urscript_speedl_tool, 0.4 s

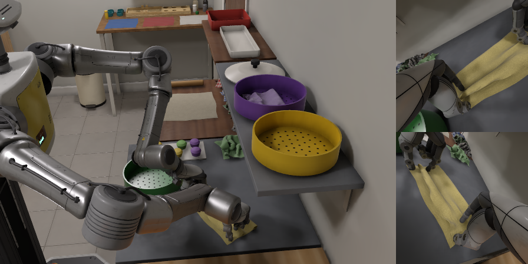R 85 902 842, 1 100 0, 46 0 89, 17, tips 15 27 134, 16 74 136, 7 47 80, -11 43 71. L -34 902 1008, 0 100 0, -84 0 -54, 16, tips 15 -28 134, 16 -73 136, 6 -47 79, -11 -43 71. Base. Camera 919, -1 54 84, 100 3 0

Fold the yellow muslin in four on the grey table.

speedl(in_tool([0.000, -0.001, 0.000, 0.00, 0.00, 0.00]), a=5) # right
rq_move(189) # right
set_thumb([0.002, 0.012, -0.002]) # right
set_index([0.003, -0.004, 0.000]) # right
set_middle([0.000, 0.000, 0.000]) # right
set_ring([0.000, 0.000, 0.000]) # right
speedl(in_tool([0.000, 0.003, -0.001, 0.00, 0.00, 0.00]), a=5) # left
rq_move(190) # left
set_thumb([0.000, 0.000, 0.000]) # left
set_index([-0.001, -0.013, -0.001]) # left
set_middle([0.000, 0.000, 0.000]) # left
set_ring([0.000, 0.000, 0.000]) # left
set_base([0.000, 0.000, 0.000])
